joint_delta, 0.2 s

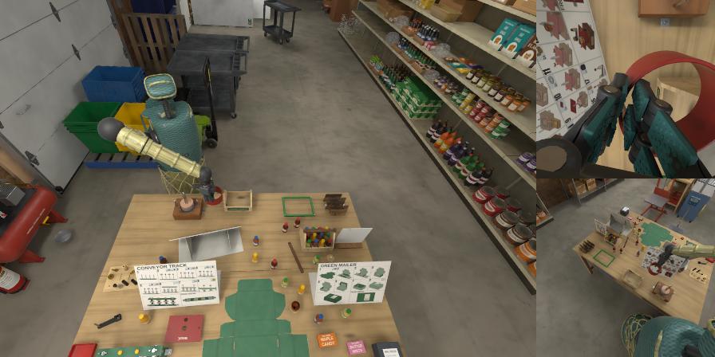R joints 141 14 40 109 -43 -54 13, 663 -6 303, 1 0 -100, -69 73 -1, 9. Torso joints 704. Base. Camera 1564 -231 1518, -53 40 -75, 55 84 6

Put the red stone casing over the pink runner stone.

R539557492571479490462491 B500500500
